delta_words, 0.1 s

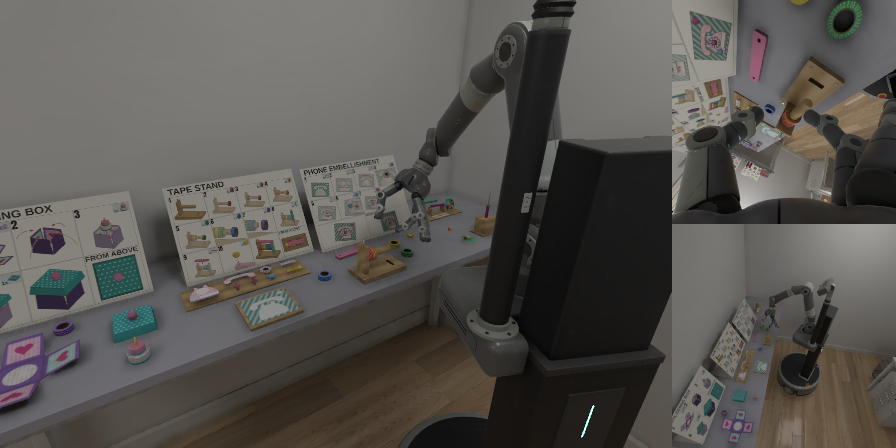R 166 437 1057, -52 84 -17, 75 34 -57, 54, tips 0 -40 176, 30 125 157, 0 38 178, -30 124 157. Base. Camera 583, 0 39 92, 100 1 0

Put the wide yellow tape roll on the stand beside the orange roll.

R right 11 down 5 away 23 tipaway 11 ccw 7 tipright 6 open 1t500499500i500501499m500500500r500499501
